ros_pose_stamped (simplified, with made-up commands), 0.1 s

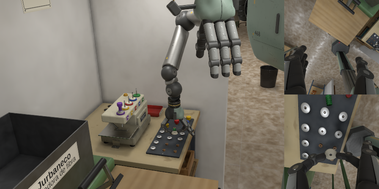R 364 -358 67, 0 0 -100, -98 21 0, 23, tips 0 -23 129, 23 88 141, 0 18 131, -23 88 141. L 443 301 623, 0 0 -100, 0 -100 0, 126, tips 0 76 145, 23 -74 147, 0 -74 147, -23 -74 147. Base. Camera 678 895 803, -12 -92 -37, -99 16 -7
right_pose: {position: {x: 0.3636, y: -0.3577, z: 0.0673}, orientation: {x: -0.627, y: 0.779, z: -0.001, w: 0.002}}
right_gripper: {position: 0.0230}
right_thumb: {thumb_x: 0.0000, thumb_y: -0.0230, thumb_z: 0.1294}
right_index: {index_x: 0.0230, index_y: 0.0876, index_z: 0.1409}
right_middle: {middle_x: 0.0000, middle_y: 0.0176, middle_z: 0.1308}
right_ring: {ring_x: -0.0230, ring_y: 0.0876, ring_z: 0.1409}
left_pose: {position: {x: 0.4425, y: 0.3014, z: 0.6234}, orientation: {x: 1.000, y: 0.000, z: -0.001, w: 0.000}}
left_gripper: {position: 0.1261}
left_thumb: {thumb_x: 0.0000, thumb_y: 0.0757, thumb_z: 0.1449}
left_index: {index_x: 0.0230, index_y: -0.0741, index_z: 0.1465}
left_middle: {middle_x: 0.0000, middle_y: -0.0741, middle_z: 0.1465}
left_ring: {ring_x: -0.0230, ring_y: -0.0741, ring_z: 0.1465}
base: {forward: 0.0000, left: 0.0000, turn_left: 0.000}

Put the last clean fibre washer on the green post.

right_pose: {position: {x: 0.3793, y: -0.3901, z: 0.0995}, orientation: {x: -0.614, y: 0.789, z: 0.000, w: 0.002}}
right_gripper: {position: 0.0084}
right_thumb: {thumb_x: 0.0000, thumb_y: -0.0191, thumb_z: 0.1278}
right_index: {index_x: 0.0230, index_y: 0.0926, index_z: 0.1377}
right_middle: {middle_x: 0.0000, middle_y: 0.0137, middle_z: 0.1287}
right_ring: {ring_x: -0.0230, ring_y: 0.0926, ring_z: 0.1377}
left_pose: {position: {x: 0.4423, y: 0.3008, z: 0.6236}, orientation: {x: 1.000, y: 0.000, z: 0.000, w: 0.000}}
